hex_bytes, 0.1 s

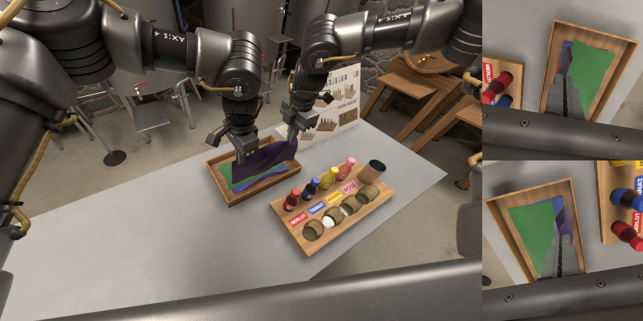R 169 411 439, 0 100 0, 48 0 -88, 2. L -3 412 345, -1 100 0, -48 -1 87, 2. Base. Camera 618, 0 77 63, 100 0 0

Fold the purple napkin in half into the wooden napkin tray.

800800800800800800FFF800800800800800800FEA800800802
